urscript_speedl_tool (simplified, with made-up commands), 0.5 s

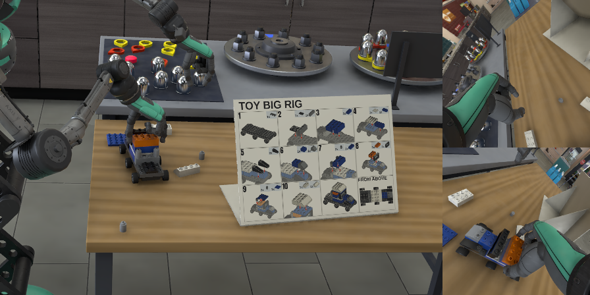R -121 877 1723, -5 100 0, 95 5 30, 49, tips 15 3 124, 15 91 125, 6 44 73, -10 40 65, -22 40 58. L 1 772 1883, 0 100 0, -95 0 -32, 15, tips 15 -26 125, 15 -67 125, 6 -44 75, -10 -40 66, -22 -39 60. Base. Camera 969, 4 46 89, 100 -8 0

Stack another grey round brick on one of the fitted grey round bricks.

right: speedl(in_tool([-0.004, -0.003, -0.080, 0.00, 0.00, 0.00]), a=5)
right: rq_move(125)
right: set_thumb([0.000, 0.000, 0.000])
right: set_index([0.000, 0.000, 0.000])
right: set_middle([0.000, 0.000, 0.000])
right: set_ring([0.000, 0.000, 0.000])
right: set_little([0.002, -0.002, 0.002])
left: speedl(in_tool([0.000, 0.000, 0.000, 0.00, 0.00, 0.00]), a=5)
left: rq_move(218)
left: set_thumb([0.000, 0.000, 0.000])
left: set_index([0.000, 0.000, 0.000])
left: set_middle([0.000, 0.000, 0.000])
left: set_ring([0.000, 0.000, 0.000])
left: set_little([0.000, 0.000, 0.000])
set_base([0.000, 0.000, 0.000])
